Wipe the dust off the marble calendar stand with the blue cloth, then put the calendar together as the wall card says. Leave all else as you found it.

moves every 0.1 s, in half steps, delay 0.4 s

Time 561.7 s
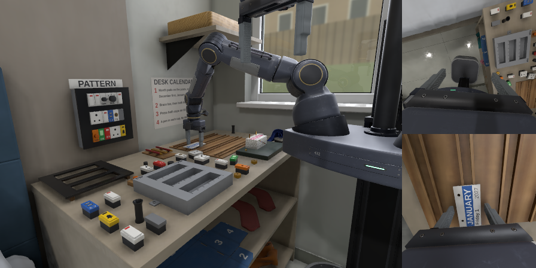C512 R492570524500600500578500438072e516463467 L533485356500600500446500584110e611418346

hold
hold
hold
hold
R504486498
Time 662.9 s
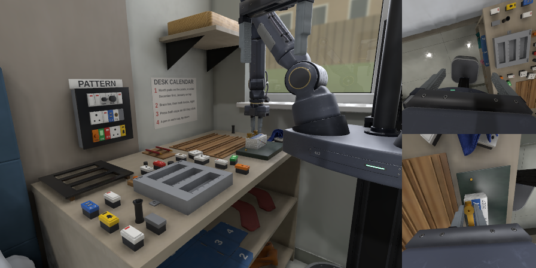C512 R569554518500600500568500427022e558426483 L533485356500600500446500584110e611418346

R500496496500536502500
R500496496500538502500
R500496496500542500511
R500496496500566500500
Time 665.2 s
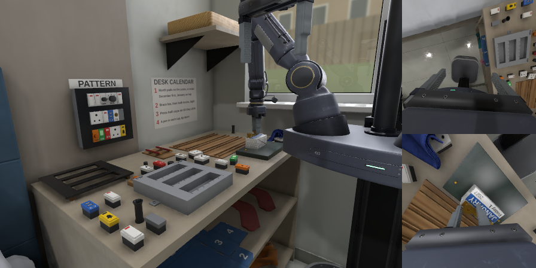C512 R568554518500600500525500403033e554428482 L533485356500600500446500584110e611418346

R502498500500392502500
R502498498500394500500
R502498498500392500500
R502498500500392500500
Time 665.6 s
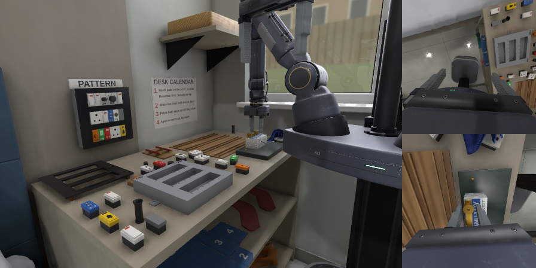C512 R569554518500600500586500449033e559426483 L533485356500600500446500584110e611418346

R504498500500392500500
R502500500500392500500
R502500500500392500500
R502498500500394500500
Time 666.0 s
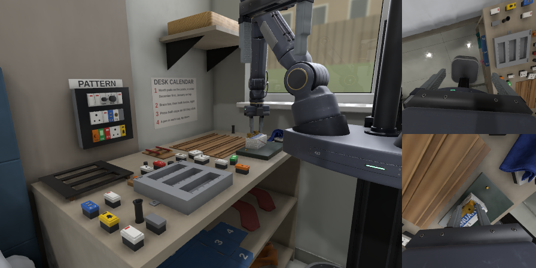C512 R568554518500600500597500523033e563425484 L533485356500600500446500584110e611418346

R502498498500392500500
R502498498500392500500
R504498500500392500500
R502498500500394500500
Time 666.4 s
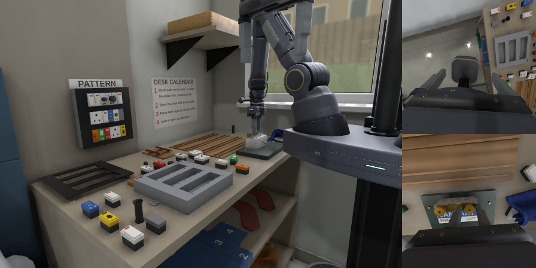C512 R568554518500600500554500584033e566424485 L533485356500600500446500584110e611418346

R502500500500392502483
R502500500500394502500
R504498500500402500500
R502498498500434500500
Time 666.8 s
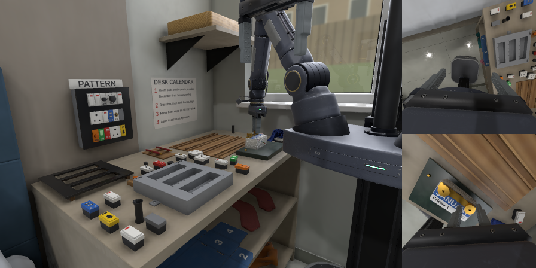C512 R569554518500600500480500598033e569424486 L533485356500600500446500584110e611418346

R502498498500482500500
R502498498500540500500
R502498498500582500492
R502498498500602500500
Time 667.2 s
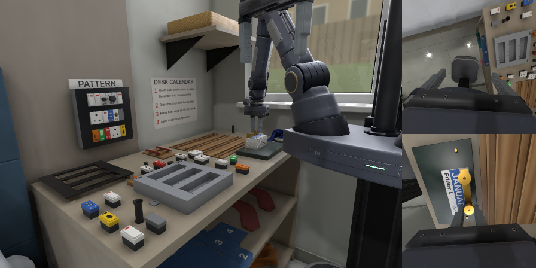C512 R568554518500600500420500560023e572423487 L533485356500600500446500584110e611418346

R502498498500608500500
R502498498500610500500e492502498
R502498498500482500500e502500502
hold
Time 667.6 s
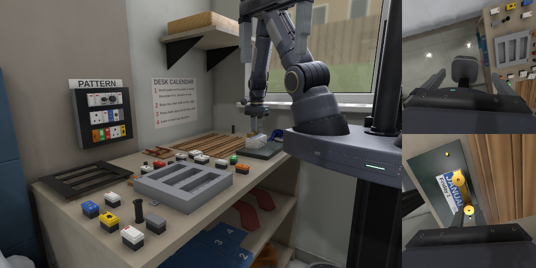C512 R568554518500600500444500583022e571424487 L533485356500600500446500584110e611418346

hold
hold
hold
R502498498500530500490
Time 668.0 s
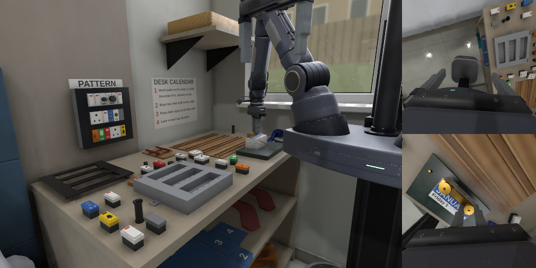C512 R568554518500600500468500595022e570424487 L533485356500600500446500584110e611418346

R502498498500560500500
R502498498500574500500
R502498498500576500500
R502498498500578502500
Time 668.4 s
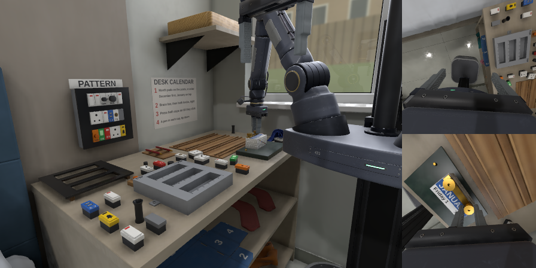C512 R568554518500600500464500593022e570424487 L533485356500600500446500584110e611418346

R502498498500578502500
R502498498500578500500
R502498498500574500500
R502498498500552500500
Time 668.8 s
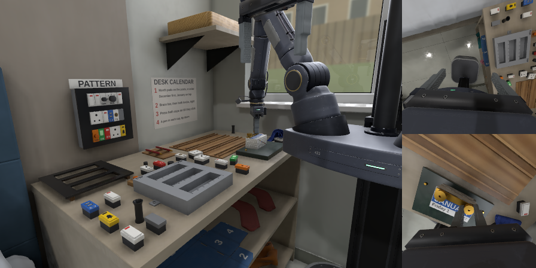C512 R568554518500600500514500599022e568424486 L533485356500600500446500584110e611418346

hold
hold
hold
R502498498500502500512
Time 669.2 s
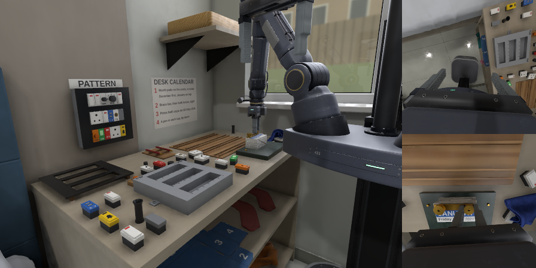C512 R568554518500600501560499580022e566424485 L533485356500600500446500584110e611418346

R502494498500500500500
R498476494
R489458487500500500500
R462460460500496502500
R436474436500496502506
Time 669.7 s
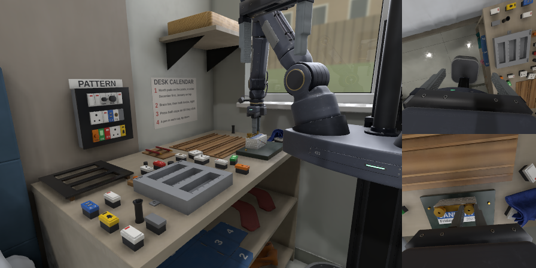C512 R568554518500600501563499578025e565424485 L533485356500600500446500584110e611418346

R421488420500494502500
R419496419500494502500
R417498417500492502500
R419498417500492502500
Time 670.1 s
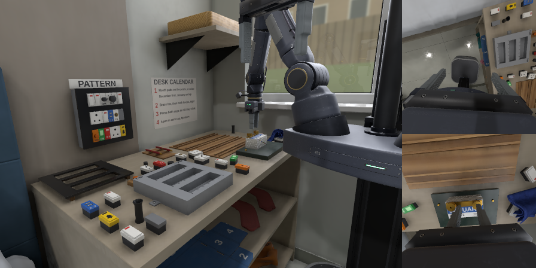C512 R563547512500600501561500579040e568420478 L534485356500600500446500584110e611418346

R421498414500492504500
R421498412500492504500
R423498412500490504500
R425498412500490504500
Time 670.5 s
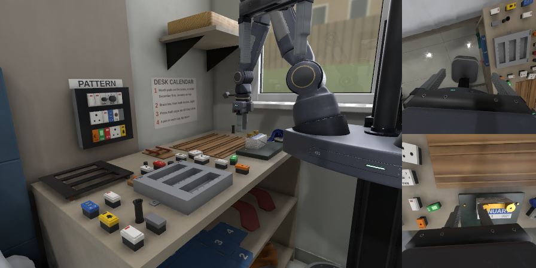C512 R545547496499600501557500582040e569417472 L533485356500600500446500584110e610418346

R429498412500490504500
R428498408500490504500
R430498408500490504500
R432498406500490504500e453518479
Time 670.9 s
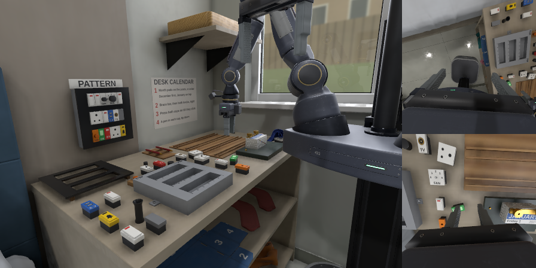C512 R529547478497600502551500586040e565417470 L533485356500600500446500584110e610418346

R434500404500488504500e450518473
R438500405500488504500
R438498403500488504500
R440498401500488504500
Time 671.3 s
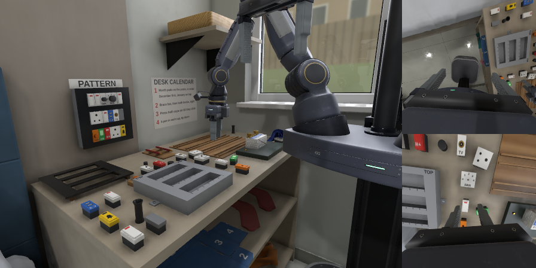C512 R513546458494600502544501590040e556420466 L533485356500600500446500584110e611418346

R442498401500488504500
R444498397500488504500
R446498399500488504500
R448498395500488504500
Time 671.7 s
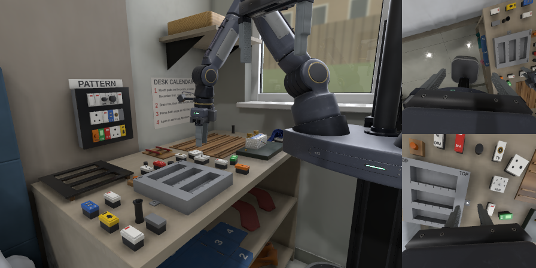C512 R500547438492600502536501593040e546423458 L533485356500600500446500584110e611418346

R450498395502490502500
R452498393502490502500
R454498395500490504500
R456500394500492504500
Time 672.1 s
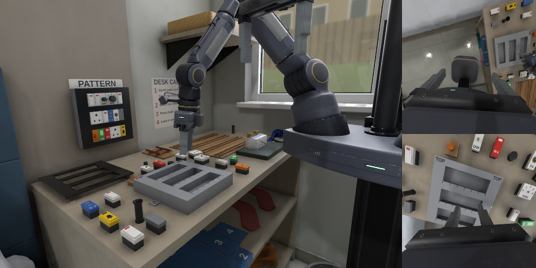C512 R488547417490599502528501596040e537429447 L533485356500600500446500584110e611418346

R456506396500492504500
R454516399500492502500e466564436
R457532408500494502500e466574438
R461544424500496502500e471578442
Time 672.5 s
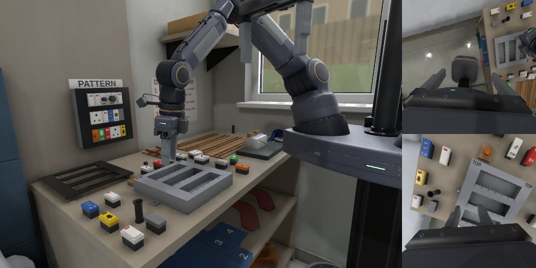C512 R477547395488599502521500598040e530436434 L533485356500600500446500584110e611418346

R473546451500496502500
R485538477
R496520494
hold
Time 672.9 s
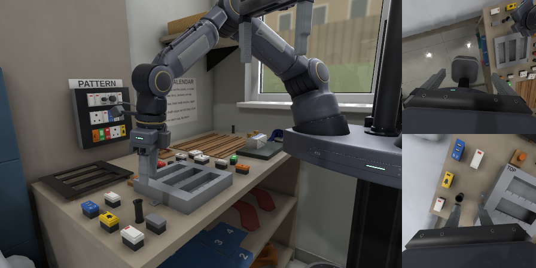C512 R468552374487599502516500599040e524449420 L533485356500600500446500584110e611417346

hold
R502498502500500502500
hold
R502498500
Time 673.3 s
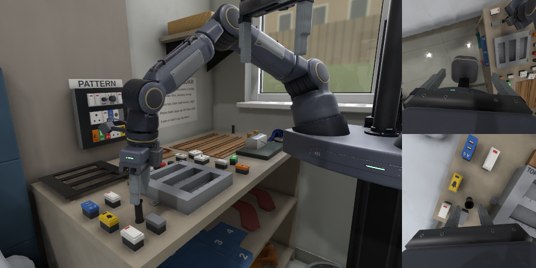C512 R465558369487599502515500599040e520458414 L533485356500600500446500584110e611418346

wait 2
R500516502
R496536502
R492552502
R492558502
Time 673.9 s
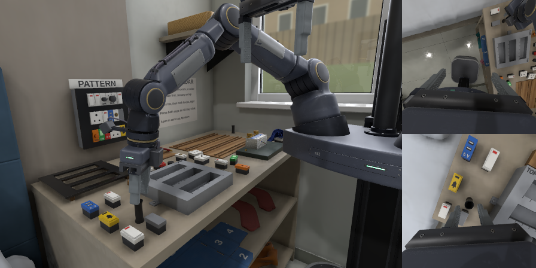C512 R465558370486599502515500599040e521458414 L533485356500600500446500584110e611418346

R496548502
R498532502498500500479
R500516500
hold
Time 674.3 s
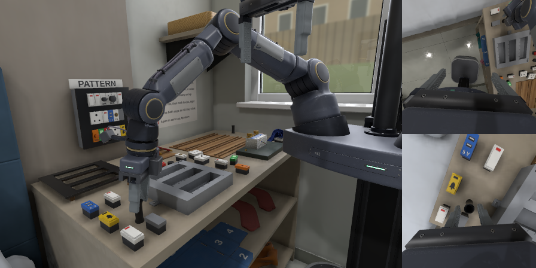C512 R464565370486599502515500599040e519462413 L533485356500600500446500584110e611418346

hold
hold
hold
R502494502500500500490
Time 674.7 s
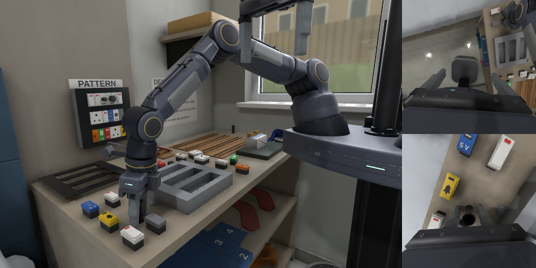C512 R463573370487599502515500599040e517468412 L533485356500600500446500584110e611418346

R504474502500502500490
R510448505500506500490
R527428522500516500500
R545424543498524498500
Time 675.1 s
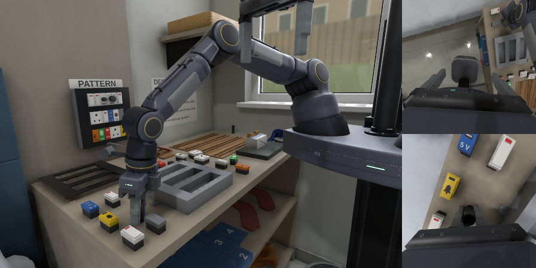C512 R463573370486599501515501599023e517468412 L533485356500600500446500584110e611418346

R560444567498530496500
R567472586498536496500e525430551
R570492592498540496500
R570496594498544496500
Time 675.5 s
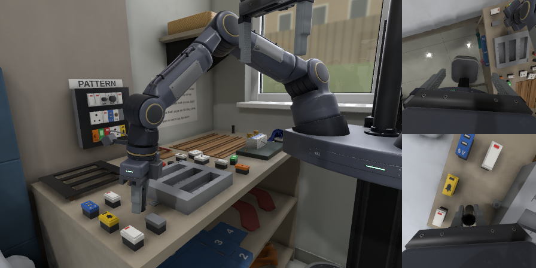C512 R465564372487599502520501598022e520460414 L533485356500600500446500584110e611418346

R572498594498548496500
R570498592500548496500
R572498596500552496500
R570498592500554496500
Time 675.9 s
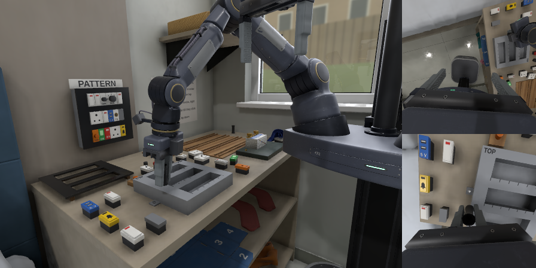C512 R477557388489599503543502590022e526444424 L533485356500600500446500584110e611418346

R572498594500556496500
R570498592500556496500
R570500592502556498500
R570500592502556498500e522480535
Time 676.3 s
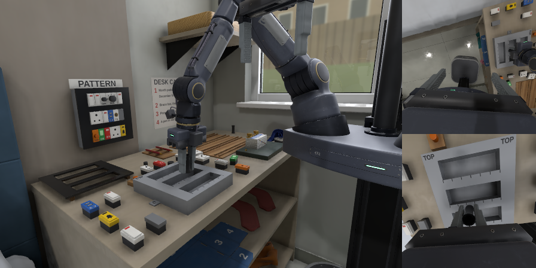C512 R492557408493600505572502569022e532434431 L533485356500600500446500584110e611418346

R570498592502556498500
R570498596502556498500
R570498592504552498500
R570498592506552498500
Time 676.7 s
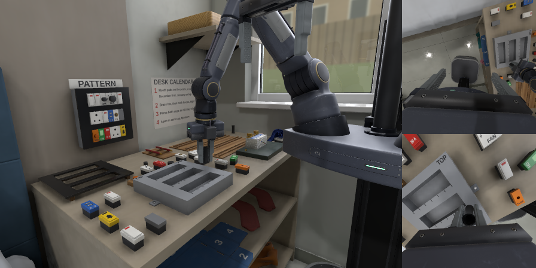C512 R506557428498600506594500534022e538428438 L533485356500600500446500584110e611418346

R570498592506550498500
R570498592504546500500
R570498594504544500500
R570498592504540500500
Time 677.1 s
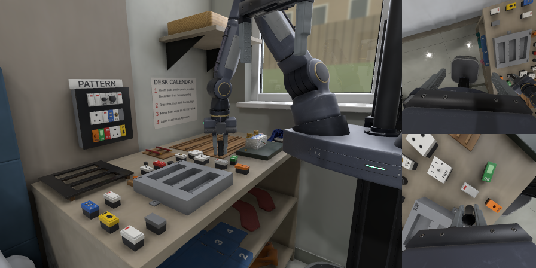C512 R520557447502600508600499495022e543424446 L533485356500600500446500584110e611418346

R567498590506536498500
R567498590506530498500
R559500579504522500500
R548500561502516500500
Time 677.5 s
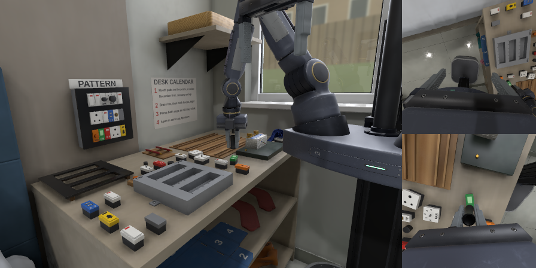C512 R534557467505599509592499461022e547422455 L533485356500600500446500584110e611418346

R528500538502510500500
R515500519
R506504506
R504504500
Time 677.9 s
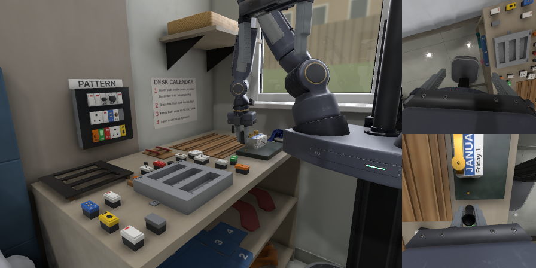C512 R547557485508599510581499441022e551422465 L533485356500600500446500584110e611418346

hold
hold
hold
R502502500
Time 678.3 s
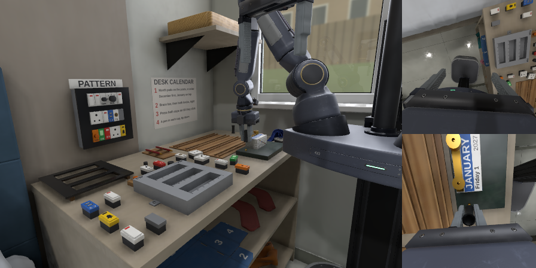C512 R551557491509599511578500438022e552423469 L533485356500600500446500584110e611418346

R502506500
R502510500
R502510500
R502510500
R502510500
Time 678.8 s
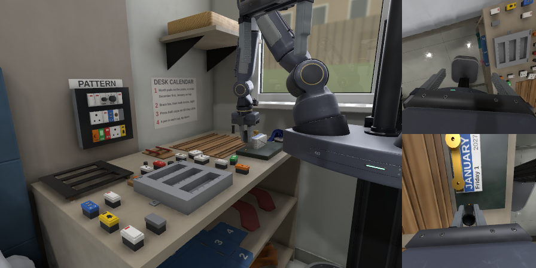C512 R551558490509599511578500438022e551423469 L533485356500600500446500584110e611418346

R502510500
R500508498
R502508498
R502510500
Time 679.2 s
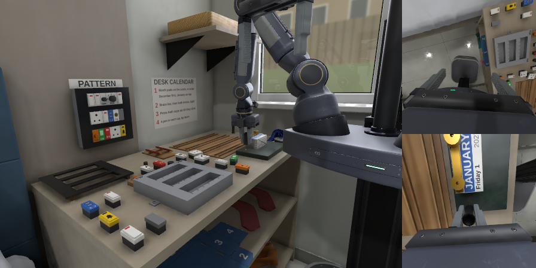C512 R551560490509599511578500438022e549425470 L533485356500600500446500584110e611418346

R502510500
R502510500
R502510500
R502510500
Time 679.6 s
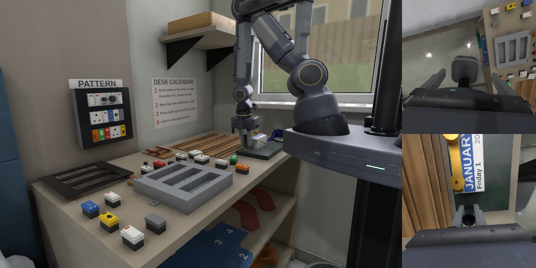C512 R551563490509599511578500438022e546427471 L533485356500600500446500584110e611418346

R502510500
R502508500
R502510500
R502510500
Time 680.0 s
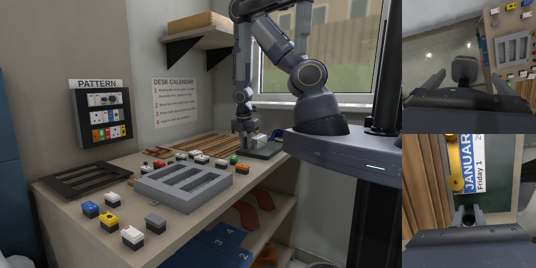C512 R551565491509599511578500438022e544430473 L533485356500600500446500584110e611418346

R502510500
R500514500
R500518500
R500500500
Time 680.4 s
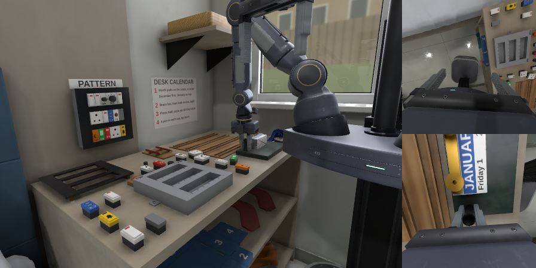C512 R551567491509599511578500438022e542432474 L533485356500600500446500584110e611418346

hold
hold
hold
hold
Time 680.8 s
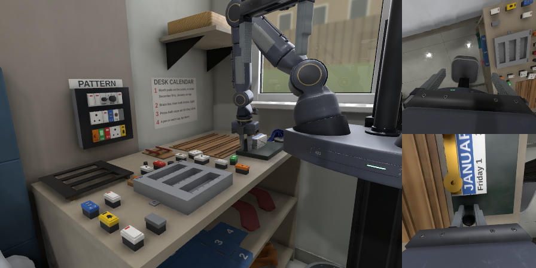C512 R551568490509599511578500438022e541432475 L534485356500600500446500584110e610418346

hold
R500496500
R500494500
R500492500
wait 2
R502498500
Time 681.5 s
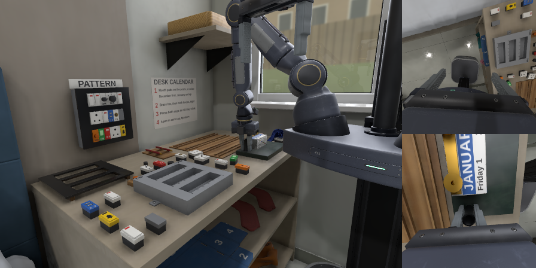C512 R551568490509599511578500438022e542432474 L533485356500600500446500584110e611418346

hold
hold
hold
R502498500500500500518
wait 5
R502488498
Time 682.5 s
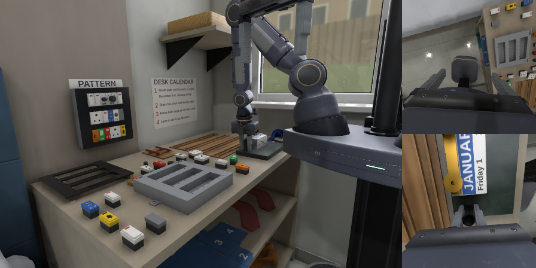C512 R551568491509599511578500438022e542432474 L533485356500600500446500584110e611418346

R498464496
R494434498
R492408502502500500500
R495402520504500498500
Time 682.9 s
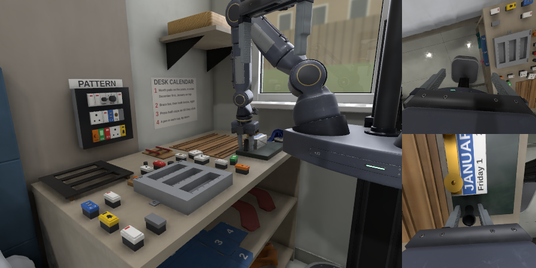C512 R551568491509599511578500438040e542432474 L533485356500600500446500584110e611418346

R497420552504500496500
R499446584504500496500
R500474606504502496500
R501492614506500496500
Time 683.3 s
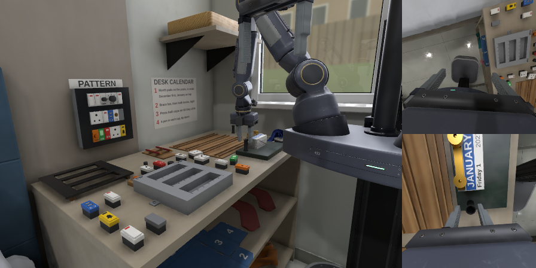C512 R549555491509599511578500438040e553421467 L533485356500600500446500584110e611418346

R501498616506500496500
R503498614506500496500
R503498614506500496500
R503498614508500496500
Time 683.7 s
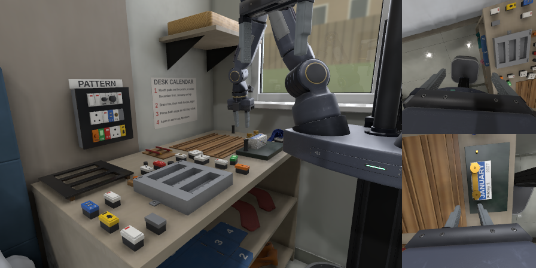C512 R549543506511598514578500438040e563417467 L534485356500600500446500584110e610418346

R503498616508500496500
R503498614508500496500
R503498614
R501498614506498498500
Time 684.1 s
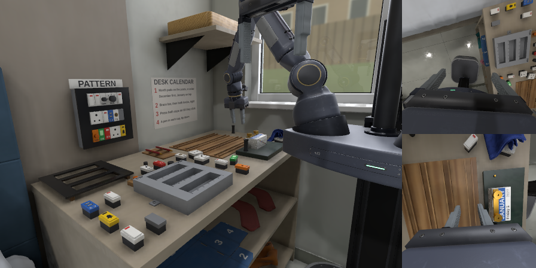C512 R548543530515597517578499437040e552424473 L533485356500600500446500584110e611418346

R503498616508500496500
R503502616508500496500
R503506616506500496500
R505512614506500498500
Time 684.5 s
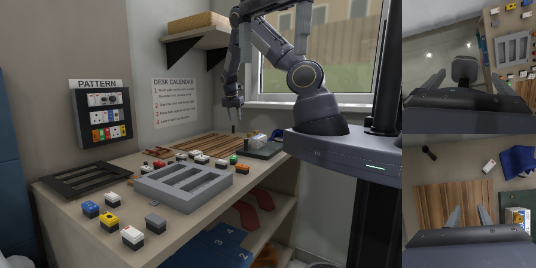C512 R548543554518596521578499437040e546435484 L533485356500600500446500584110e611418346

R507520612506500498500
R510530604506500498500
R513546589
R516554569504498500500
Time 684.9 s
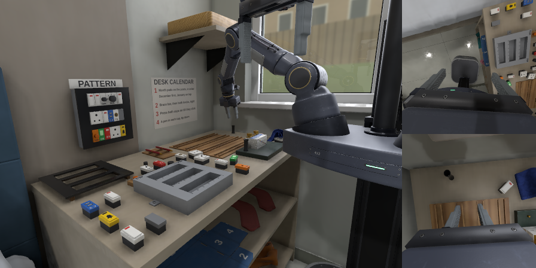C512 R548544579521594525578499437040e543449497 L533485356500600500446500584110e611418346

R515548543504498500500
R509532521
R504514506
R502502500
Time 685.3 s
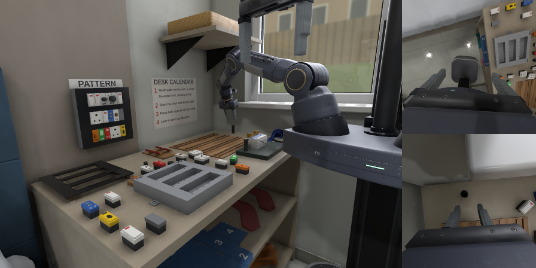C512 R550551600523593527578499437040e547469511 L533485356500600500446500584110e611418346

hold
hold
R506514504
R511534509502500500500
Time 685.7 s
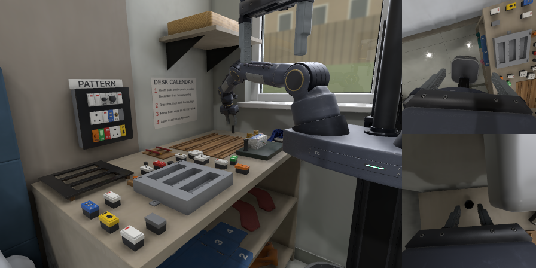C512 R552559606523593529578499438040e550479516 L533485356500600500446500584110e611418346

R517552513
R517552515
R515546515
R511532511
R506516504
